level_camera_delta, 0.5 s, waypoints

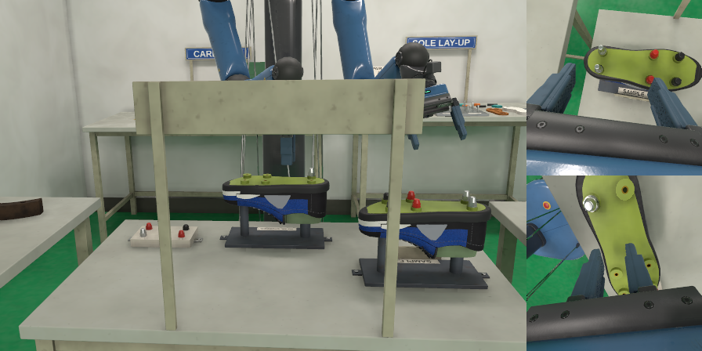R 61 302 1299, 0 100 0, -23 0 -97, 30. L 391 219 1126, 13 77 -63, -98 21 5, 94. Base. Camera 1304, 0 26 97, 100 2 0

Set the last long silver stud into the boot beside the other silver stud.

R327509488501436501500 L499500500500500500500 B500500500
